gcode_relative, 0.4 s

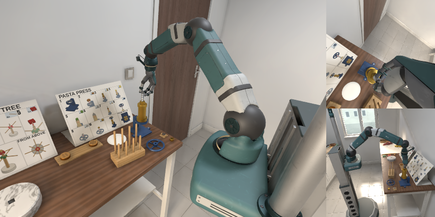R 606 -276 1143, 27 54 -80, -34 -72 -60, 16, tips 15 31 123, 24 59 125, 6 66 125. Base. Camera 77 519 1528, 39 -80 -45, -88 -47 8

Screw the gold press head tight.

G91 G1 X-1.1 Y1.4 Z-1.1 A0.0 B0.1 C-43.5 S0.8
